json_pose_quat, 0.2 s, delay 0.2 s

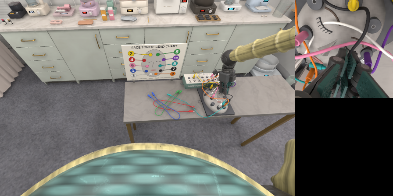R 712 -507 96, -28 -17 -94, 55 -84 -1, 3. Base. Camera 125 -1 807, 60 0 -80, 0 -100 0
{"arm": {"position": [0.712, -0.507, 0.096], "rotation": [0.042, 0.944, 0.283, -0.163], "gripper": 0.003}, "base": [0.000, 0.000, 0.000]}

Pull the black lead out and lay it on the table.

{"arm": {"position": [0.711, -0.508, 0.112], "gripper": 0.000}}
